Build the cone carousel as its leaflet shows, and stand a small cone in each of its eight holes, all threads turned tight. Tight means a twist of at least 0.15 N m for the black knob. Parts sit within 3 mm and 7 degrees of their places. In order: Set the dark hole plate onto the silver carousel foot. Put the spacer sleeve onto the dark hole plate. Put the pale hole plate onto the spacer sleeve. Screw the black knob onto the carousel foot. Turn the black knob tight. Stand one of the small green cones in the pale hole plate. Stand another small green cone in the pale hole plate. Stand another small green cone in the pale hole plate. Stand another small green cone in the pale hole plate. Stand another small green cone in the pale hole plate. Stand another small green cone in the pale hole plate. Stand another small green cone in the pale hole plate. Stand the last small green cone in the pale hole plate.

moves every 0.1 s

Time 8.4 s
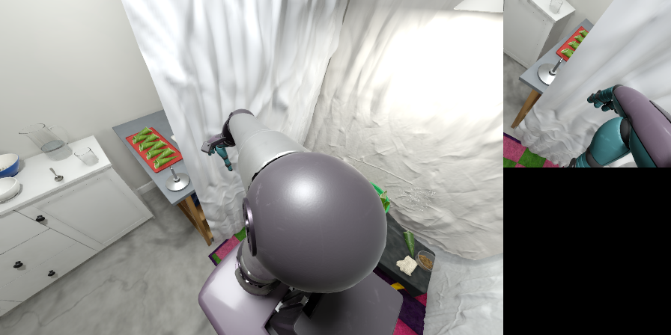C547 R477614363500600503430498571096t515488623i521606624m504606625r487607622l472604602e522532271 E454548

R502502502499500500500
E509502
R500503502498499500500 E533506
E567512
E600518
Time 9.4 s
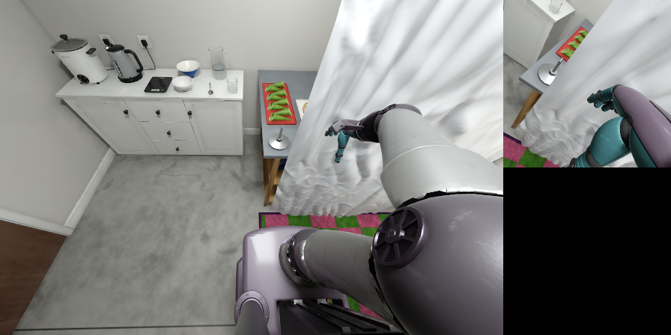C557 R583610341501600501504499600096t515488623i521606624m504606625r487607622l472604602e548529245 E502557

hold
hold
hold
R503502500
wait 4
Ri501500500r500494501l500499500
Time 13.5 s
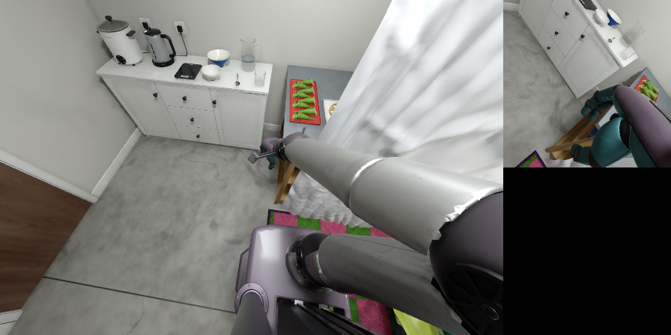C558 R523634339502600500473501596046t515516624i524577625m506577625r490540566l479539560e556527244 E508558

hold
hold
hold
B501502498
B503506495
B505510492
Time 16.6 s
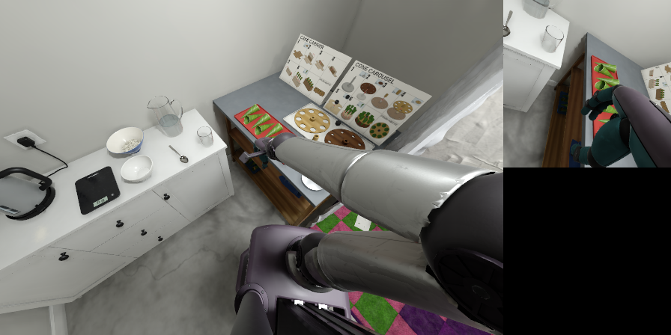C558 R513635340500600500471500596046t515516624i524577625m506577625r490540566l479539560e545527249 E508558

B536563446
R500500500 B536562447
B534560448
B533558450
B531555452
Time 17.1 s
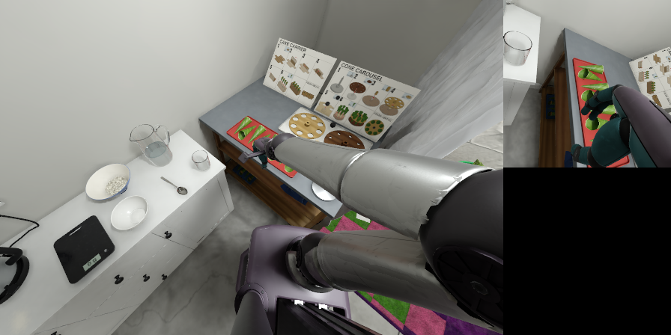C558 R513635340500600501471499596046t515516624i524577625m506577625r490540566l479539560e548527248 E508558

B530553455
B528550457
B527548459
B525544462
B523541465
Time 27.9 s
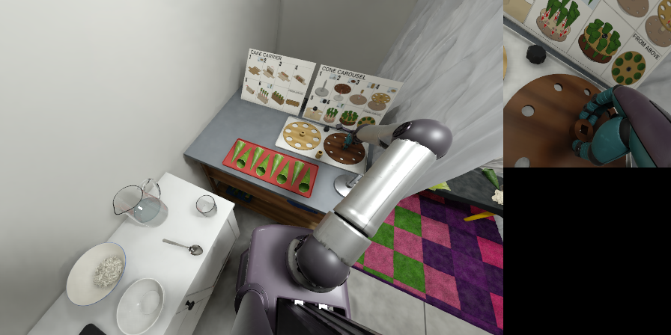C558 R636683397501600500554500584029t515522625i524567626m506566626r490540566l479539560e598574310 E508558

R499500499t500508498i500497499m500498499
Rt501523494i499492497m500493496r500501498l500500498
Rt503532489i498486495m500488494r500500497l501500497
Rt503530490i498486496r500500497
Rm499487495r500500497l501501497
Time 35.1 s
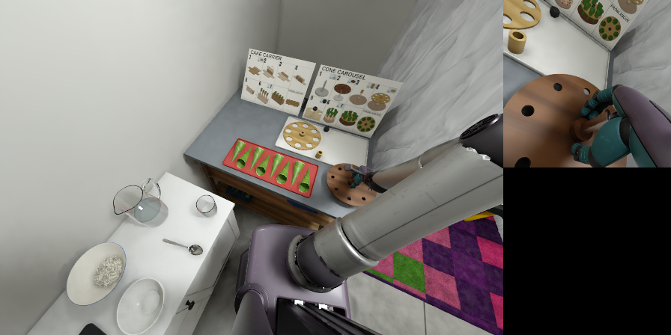C558 R622675337499600501553499585043t515518624i524575625m506576625r490541563l479539558e588543281 E508558

R499499499i500495500r500499503l500500502
R499498500t500505500i500495500m500495500
R499499500t500504500i500495500m500495500
R499500500t500504500i500495500m500495500
Rt500499500i500494500m500495500
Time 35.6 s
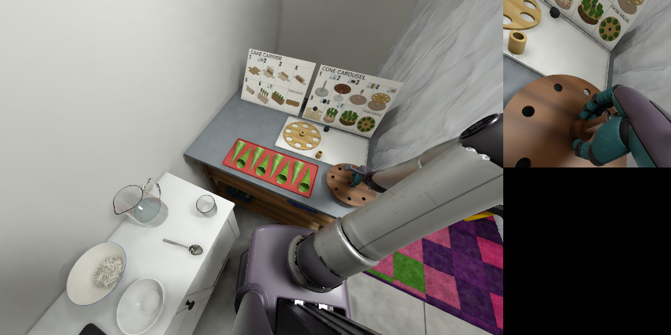C558 R622674337499600501553499585030t515523624i524568626m506568626r490540566l478539560e588543281 E508558

Rt500501500i500499500m500499500
Rt501514497i499494498m500495498r500500499l501500499
Rt502527492i498489496m499489495r500500497l501500497
Rt504535487i497484494m499485493
R500500499t503533488r500500497l501500497
Ri498483495m500484494r500500497l501500497
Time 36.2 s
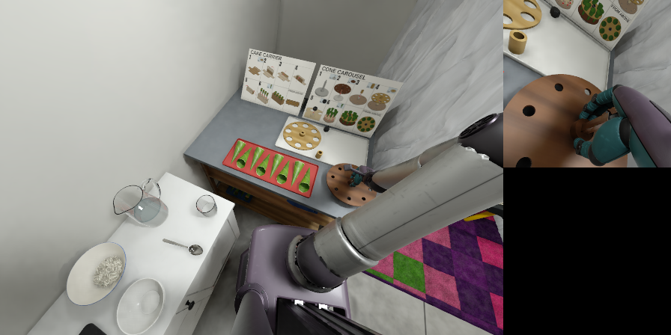C558 R622675337499600501553499585025t515526624i523566625m506566625r490540563l479539557e588543281 E508558

Rr500500497
Rr500500497l500500498
hold
Rt504533487r500501497l500501498
R499500499500501500500
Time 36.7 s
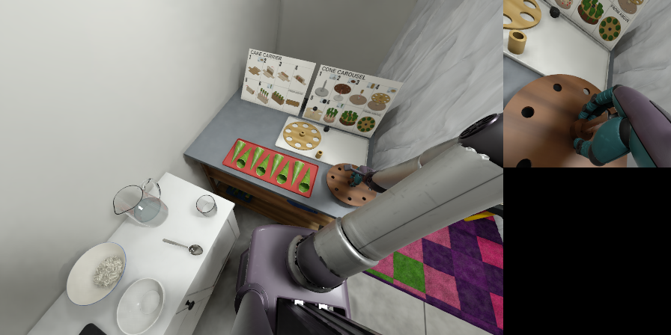C558 R622675337499600501553499585025t515526624i525566625m507566625r491540558l479540553e588543281 E508558

hold
R499500499500502500500m499484493r499501499l500501499
Rt502517496i498491498m499492497
R499501500t500499500i500499500m500499500r500500501l500500501
Rt500498500i500502500m500502500r501499501l500499501
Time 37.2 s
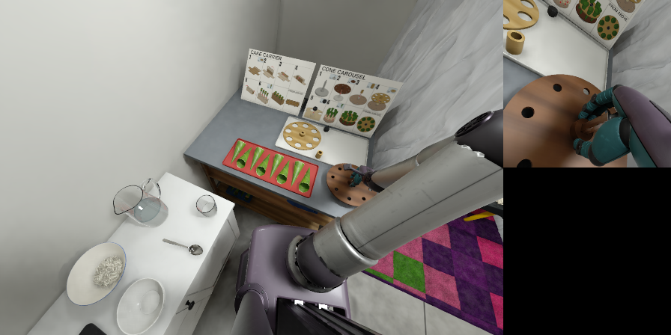C558 R622675337499600502555499584028t515524624i525567626m506567626r490541558l479540552e587543282 E508558

R500500499t500496500i500504500m500504500
Rt500493500i500509500m500509500r500500502l500500501
Ri499508500m500508500r500500504l501499504
Rt500497500i499505500m500504500r500499504l500499503
Ri499501500
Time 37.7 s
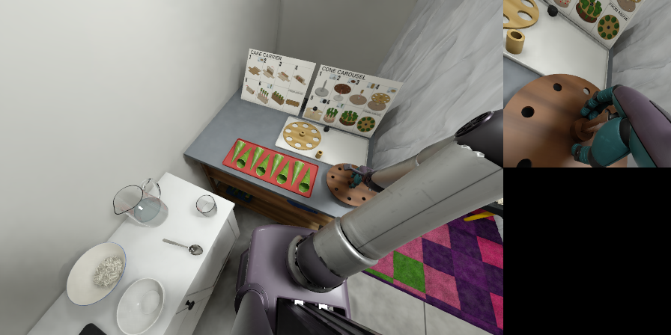C558 R622675337499600501555499584043t515517624i524576626m507576626r491539562l478539556e587543282 E508558

Rr499500502l500500502
Rt500501500r499500502
Rt500506500i500494500m500495500r499501503l501500503
R499498500t500505500
Rt500505500i500494500m500494500l500500502
Rt500504500i500493500m500494500r500500501
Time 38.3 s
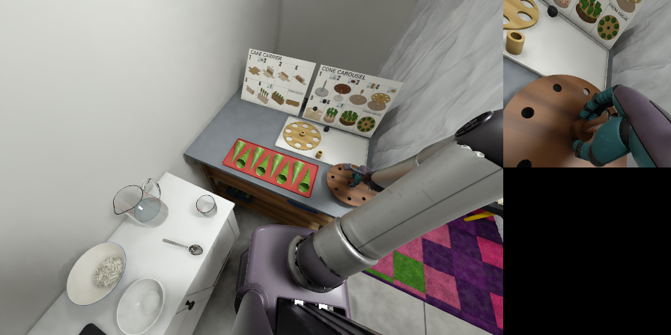C558 R622674337499600501555499584033t515522624i524570626m506570626r490540566l479539559e587543282 E508558

R500500499t500504500i500493500m500494500
Rt500499500i500496500m500494500
R500501499t501512497i499493498m500495498r500500499l501500499
Rt503526492i498488495m499490495r500500497l501500497
Rt504535487i497483494m499486493
Rr500500497l501500497
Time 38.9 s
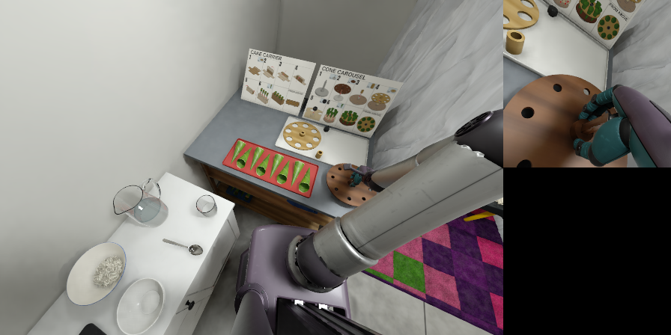C558 R622675337499600501555499584025t515525624i524565625m506566625r490540564l479539557e587543282 E508558

Ri498482494m500485494r500500497l501501497
hold
Rr500500497l500500498
Rl500500498
Rr500501497l500500498
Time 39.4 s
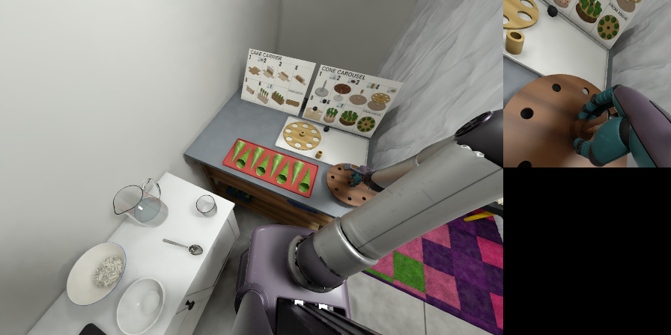C558 R622675337499600501555499584025t515525624i525565625m507566625r490540559l479540553e587543282 E508558

R499500499500501500500
R499500499501502500500r500501498l500501498
R499500499501503500500
R500500499500504500500
Rt502517496i498491498m499492497
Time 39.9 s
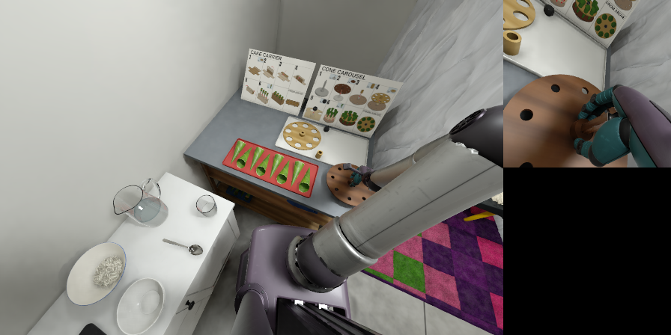C558 R622675337499600502558499582025t514525624i525565625m507566625r490541557l478541551e586543283 E508558

Rt501500500i499500500m500499500r500500501l500499501
Rt500498500i500502500m500502500
Rt500496500i500504500m500504500
R499500499t500492500i500510500m500509500r500500502l501500502
Rt501493500r500498503l501500503
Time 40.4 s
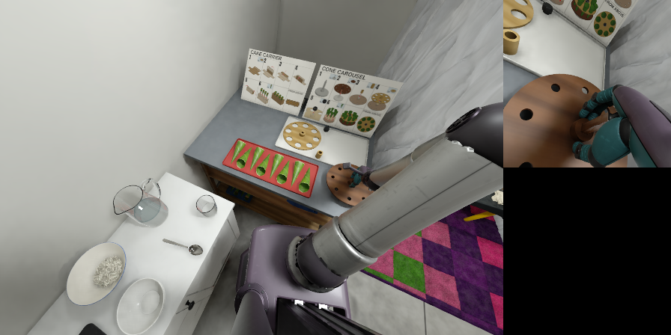C558 R622675337499600501558499581040t514518624i525573626m507573626r490541559l479540553e586543284 E508558

Rt501497500i499505500m500504500r500499506l501499503
Rt500501500m499501500l500499505
hold
Rt500501500r500500502
Rt500505500i500494499m500494499r500500502l500501502
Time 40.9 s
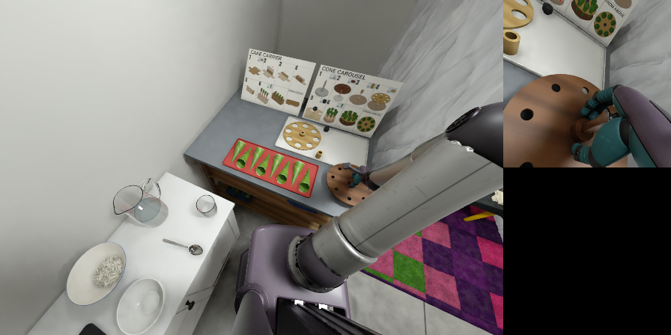C558 R622675337499600501558499581042t515518624i524576626m506576626r490540565l479539559e585543284 E508558

R500498499
R500497499t500505500i500494500m500495500
R500498499t500504500i500496500m500496500
R499500499t500504500i500496500m500496500
Rt500499500i500495500m500495500
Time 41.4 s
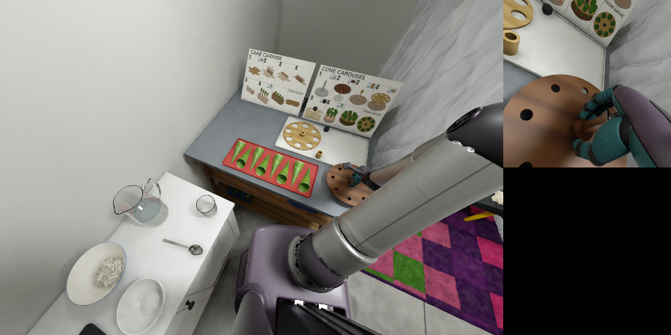C558 R622674337499600502558499581029t515523624i524568625m506568625r490540566l478539560e585543284 E508558

Rt500501500i499500500m500499500
Rt501514497i499495499m500495498r500501498l500500498
Rt503527492i498489497m500490496r500500497
R500500499t504534488i498484495m499485494r500500497l501500497
Rt503532488r500500497
Rt503533487i498482494m499483493r500500497l501501498
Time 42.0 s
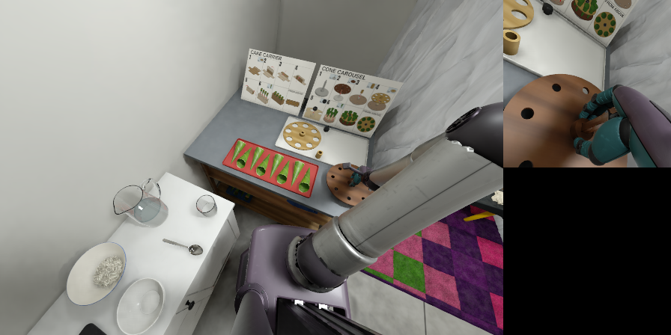C558 R622675337499600502558499581025t515526624i524567625m505567625r490540563l479540557e585543284 E508558

Rr500500497l501500498
Rr500500497l500500498
hold
Rr500501497l500500498
R500500500500501500500
Rl500501498
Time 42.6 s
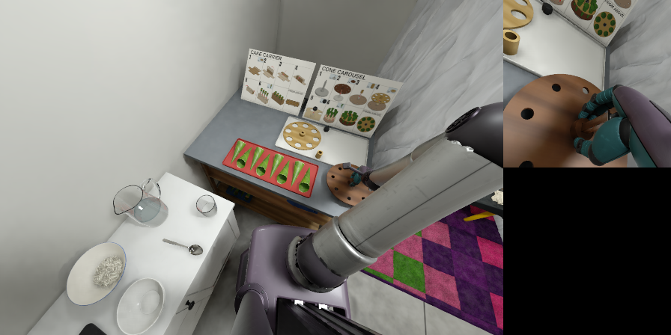C558 R622675337499600502559499581025t515526624i525566625m505566625r491541558l479540553e585543284 E508558

hold
R500500499500501500500t502517495i498491498m500492497
Rt501500500i500501500m500499500l500499501
Rt500498500i500502500m500502500
Rt500497500i500504500m500504500
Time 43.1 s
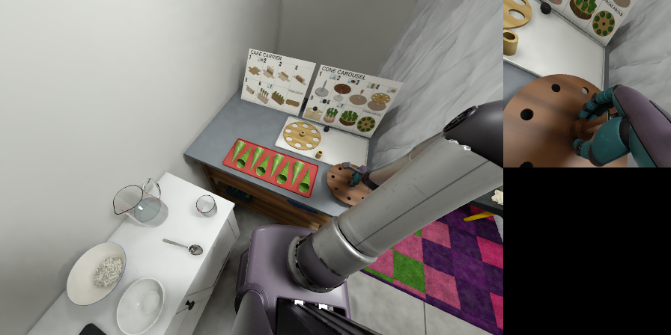C558 R622675337499600501560499580029t515524624i525568625m505568625r491541557l478540553e585543285 E508558

Rt500492500i500509500m500509500r500500502l500500502
Ri499508500m501508500r500498503l500500503
Rt500496500i499504500m501504500r500499505l500500503
Rl500500503
Rt500501500
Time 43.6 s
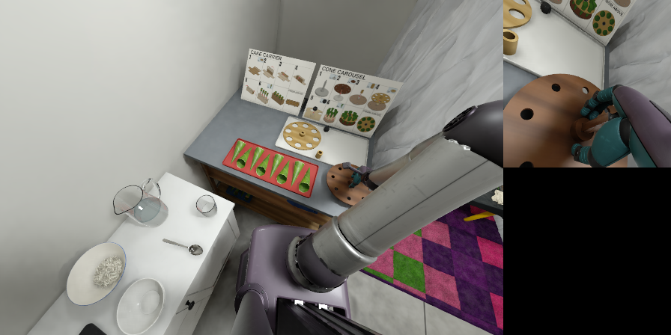C558 R622675337499600501560499580043t515517624i524576625m506576625r491540562l478540557e585543285 E508558

Rr500500502l501500502
R499496500t500499500i500502500m500502500r500500502
R499482499r500500502
R499465499l500500501
R500451499r499500502
R499447500
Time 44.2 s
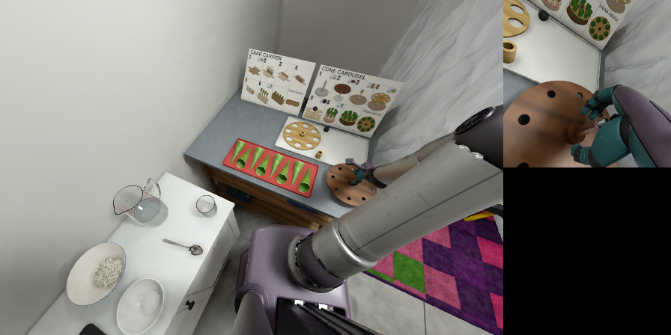C558 R622666337499600502560499580046t515517624i524577625m506578625r490540565l479540559e581538278 E508558

R496450507
R490457516500499500500
R482472530
R475488542500498500500
R471503550500498500500
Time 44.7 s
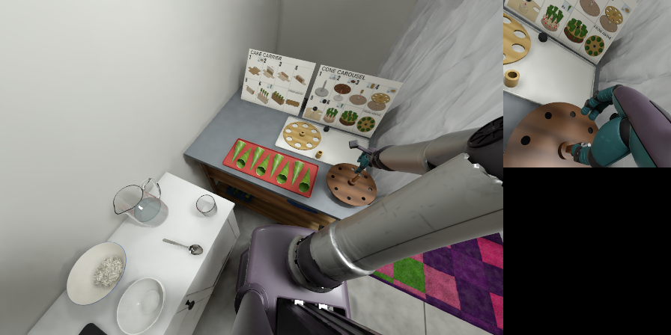C558 R617651345499600502559499581046t515517624i524577625m506578625r490540566l478540559e572533272 E508558

R470513553500498500500
R470519553500498499500
R468524555499498499500
R468528556499497499500
R468531554
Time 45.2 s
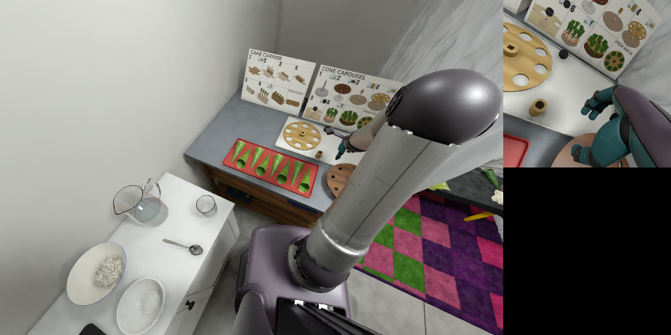C558 R606658365499600500557500582046t515517624i524577625m506578625r490540566l478540559e563539295 E508558

R472533547500498499500
R478534537501498499500
R485529526
R492519514501499500500
hold
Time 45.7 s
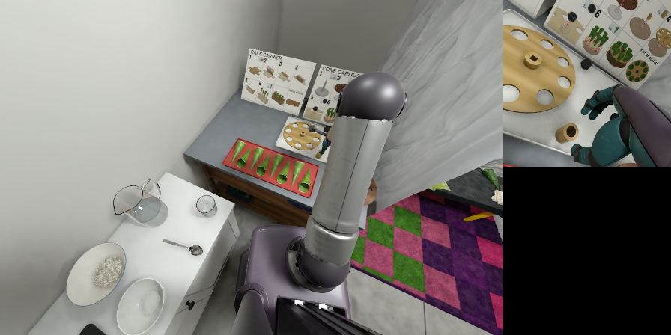C558 R596672382500600500554500584046t515517624i524577625m506578625r490540566l478540559e555550312 E508558

hold
hold
hold
R499506499
R498512499
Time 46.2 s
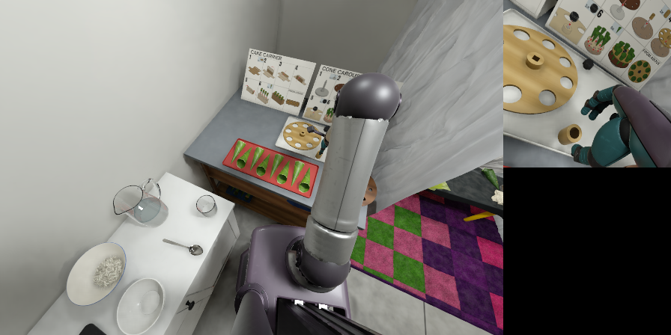C558 R596673383500600500554500584046t515517624i524577625m506578625r490540566l478540559e555550313 E508558

R498518499
R499519499
R500519499
R500517499t500505500i500495500m500495500
R500513499
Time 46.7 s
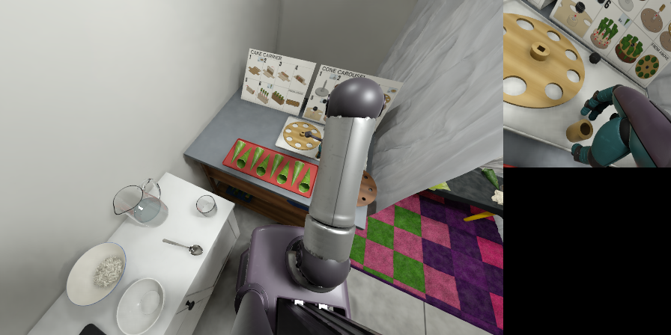C558 R596681382500600500554500584041t515519624i524575625m506575625r490540566l478540559e554555318 E508558

Rt500505500i500495500m500495500
R500503499t500504500i500495500m500495500
Rt500504500i500495500m500495500
Rt500504500i500495500m500495500
Rt500504500i500495500m500495500
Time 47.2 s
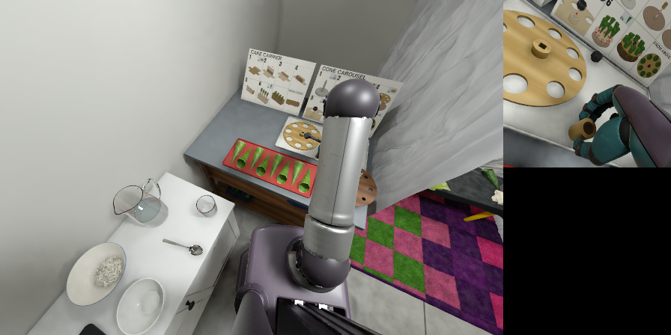C558 R595682383500600500554500584027t515525624i524567626m506567625r490540566l478540559e554557319 E508558

Rt500504500i500495500m500495500
Rt500499500i500494500m501500500
Rt500504499i499498499m500498499
Rt501513497i499495498m500495498r500501498l501500499
Rt502521494i499493497m499491496r500500497l501500497
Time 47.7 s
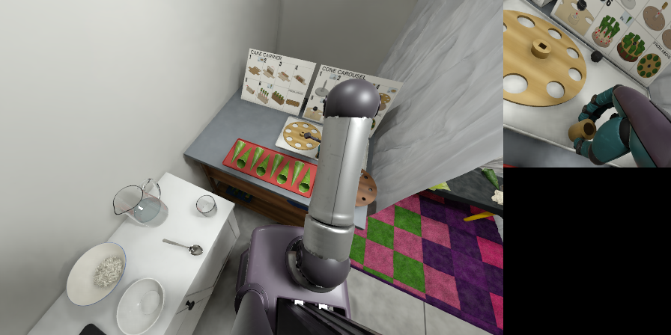C558 R595682383500600500554500584023t515527624i524564625m506566625r490540565l479540559e554557319 E508558

Rt502516496i499494498m499493497
Ri499493498m500492497r500500497l501500498
Ri498492498r500500497l500500498
Rt501515496l500500498
Rt501516496r500500497l500500498
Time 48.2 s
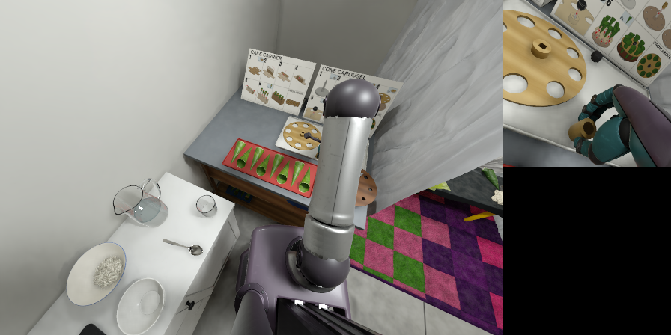C558 R595682383500600500554500584022t515527624i524564625m507565625r490539561l479540555e554557319 E508558

R501494499t501517495r500501497l500501498
R502483498i499491497m499492497l500501498
R505469492500501500500m499491497r500501498l500501498
R510454482500503500500t502518495r500501498l500501498
R517446470500504500500
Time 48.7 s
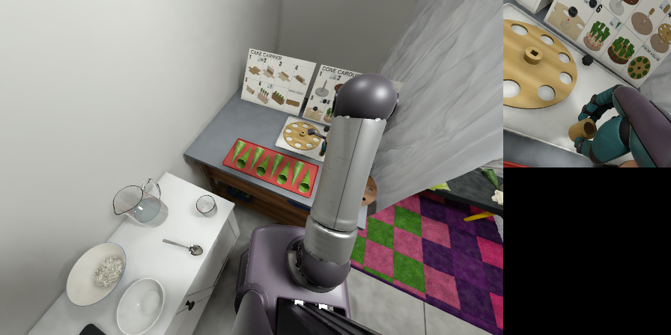C558 R597672379500600501556499583021t515528624i524563625m506565625r490541557l478542552e555551313 E508558

R523443458500506500500r500501499
R529445448499507500500t502519494i498491497r500502499
R533449442499507500500t502521493i498490497m500490496
R535453438499507500500e519470429
R537458436500508501500t502520494e516476428
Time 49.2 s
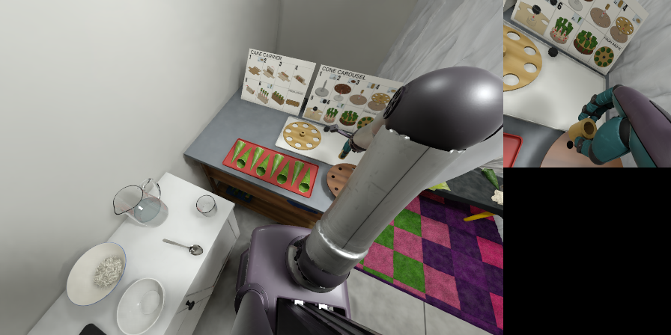C558 R608652361500600500563500578021t515528624i524564625m506565625r490543556l478542551e560535288 E508558

R537465436500508500500e511482435
R534475440500508500500
R527489451499507500500
R519504466
R511511481499503500500
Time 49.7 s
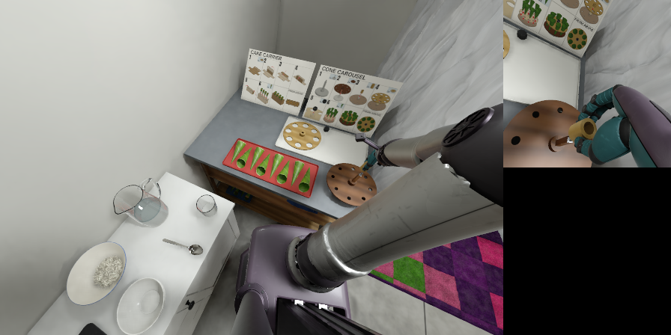C558 R621644338500600500570500571021t515528624i524564625m506565625r490543556l478542551e563530269 E508558

R505510491
hold
R500501498
hold
hold
R499502499501500499500
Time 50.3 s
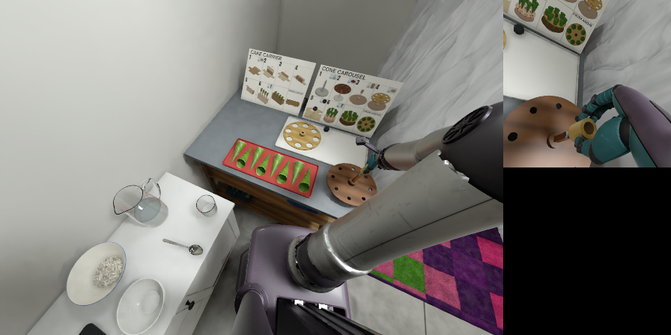C558 R622646337500600500571500570021t515528624i524564625m506565625r490543556l478542551e564531270 E508558

R499505499
R498512499501500499500
R500517499501500499500
R500518500
R500516499
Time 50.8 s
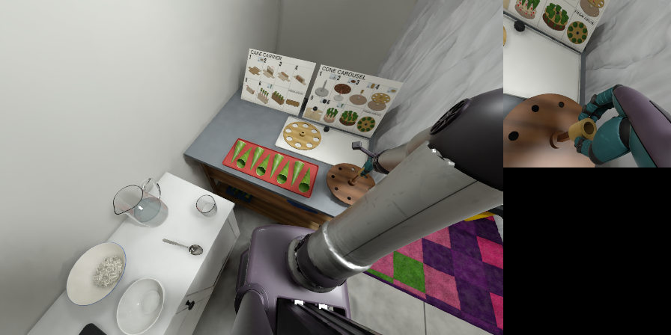C558 R622652337501600501571498570021t515528624i524564625m506565625r490543556l478542551e564532274 E508558

R500510499
hold
hold
hold
R499511499
R500522499
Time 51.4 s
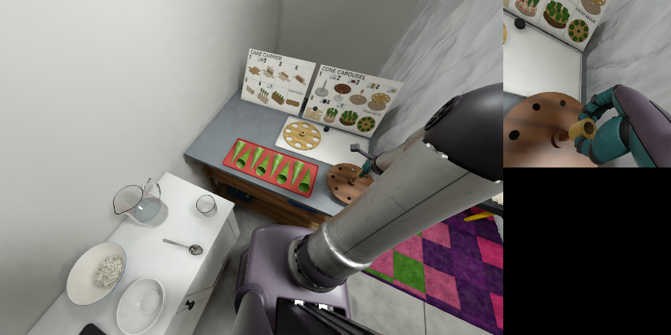C558 R622654337502600501571498570021t515528624i524564625m506565625r490543556l478542551e565533278 E508558

R499530499
R500530499
R500525499
R500520499t502515496i498492498m500492498
R500513499t501505499i499497499m500497499
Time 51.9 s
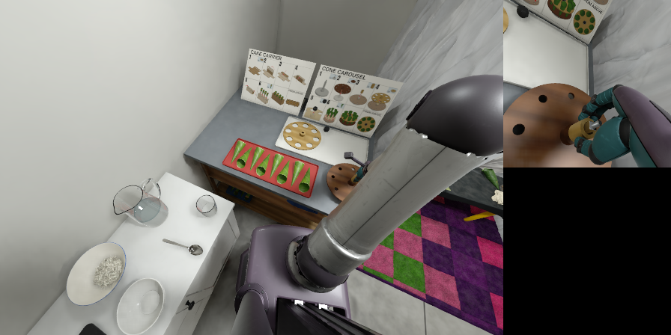C558 R622666337501600501571498570021t515528624i524564625m506565625r490543556l478542551e569538288 E508558

R500507499t500499500i500501500m500501500
Rt500497500i500503500m500503500
R500499499t500496500i500505500m500505500
Rt500491500i500511500m500510500r500500503l501498502
Rt500493500i500509500m500507500r500499504l500499503
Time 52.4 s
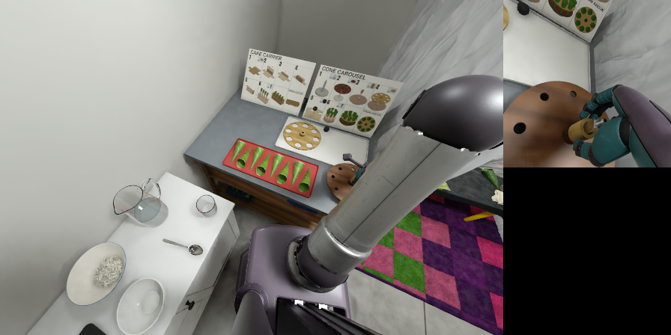C558 R622667337502600501571498570034t515522624i524570625m506571625r490543557l478541552e570539290 E508558

Rt500496500i500505500r500498507l501498506
Rr500499504
Rr499501503l500500503
Rr500500502l500500502
R500490499t500498500i500502500m500502500r500500502l500500502
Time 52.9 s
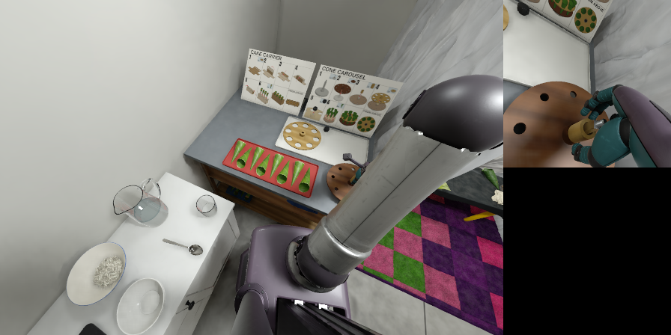C558 R622667337502600501571498570042t515518624i524575625m506575625r490542564l478540558e570539290 E508558

R500473499
R498459502r500499501
R494452509r500499501
R488459522500499500500
R480472539
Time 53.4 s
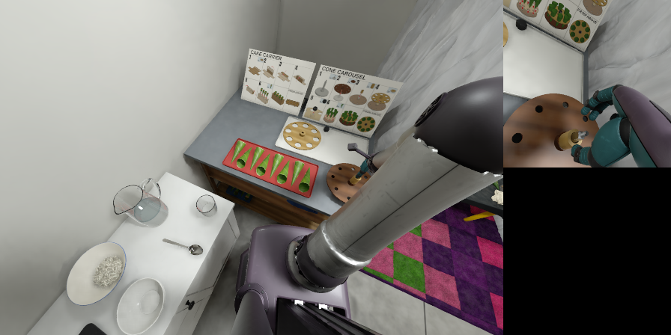C558 R621655339502600501571498570046t514516624i524577625m506577625r490540565l478539559e563533279 E508558

R473488553500498501500
R468500563500498501500
R466508567
R466512568500498500500
R466514567500498500500
